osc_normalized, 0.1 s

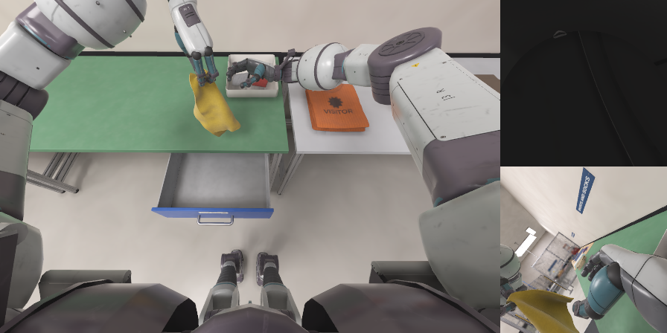R 745 55 1057, -69 72 -4, 72 69 2, 60, tips 21 17 153, 30 98 154, 5 98 154. L 578 144 1184, 7 5 -100, 79 61 9, 0, tips 19 -50 153, 31 -67 155, 5 -65 154. Base. Head 0 63. Camera 110 0 1515, 45 0 -89, 0 -100 0

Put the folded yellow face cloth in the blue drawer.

[0.004, 0.015, 0.000, 0.006, 0.015, 0.008, -0.01, 0.000, 0.000, 0.000, 0.000, 0.000, 0.000, 0.000, 0.000, 0.000, -0.003, 0.000, -0.001, 0.006, -0.003, -0.026, 1.00, 0.000, 0.000, 0.000, 0.000, 0.000, 0.000, 0.000, 0.000, 0.000, 0.000, 0.000, 0.000, 0.000, 0.000]
